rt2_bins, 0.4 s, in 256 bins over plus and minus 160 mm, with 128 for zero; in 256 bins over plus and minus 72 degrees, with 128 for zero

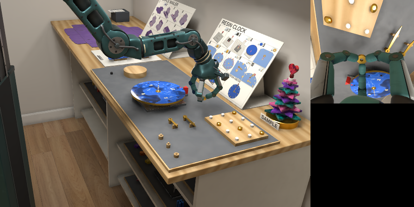R 585 155 916, 1 1 -100, -99 -11 -1, 20, tips 0 -19 136, 16 9 136, -15 8 137. Base. Camera 320 -984 1467, 7 89 -45, 100 -6 4

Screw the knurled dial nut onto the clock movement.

0 98 126 170 128 128 129 247 128 129 127 127 127 127 130 127 127 128 128 128
